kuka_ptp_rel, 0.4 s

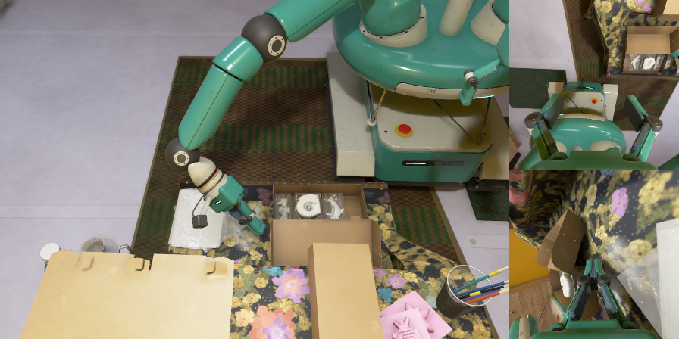R joints 51 78 39 34 73 -53, 521 -462 24, 36 68 -64, -11 -65 -75, 0. L joints -38 44 78 -16 71 45, 470 -70 363, 0 0 -100, 0 -100 0, 96. Torso joints 79. Camera 996 -440 834, -62 -3 -78, -4 100 -1

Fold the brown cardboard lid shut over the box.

R: PTP_REL {A1 -3.29, A2 0.96, A3 0.32, A4 0.60, A5 -2.23, A6 1.29}
